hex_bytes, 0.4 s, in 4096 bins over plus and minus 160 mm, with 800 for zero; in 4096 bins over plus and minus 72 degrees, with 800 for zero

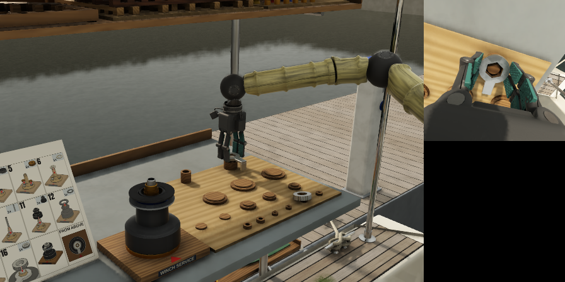R 75 620 1580, 0 100 0, 76 0 65, 55. Camera 684, 0 34 94, 100 -1 0

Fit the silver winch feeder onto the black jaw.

71564B65E80080080094D
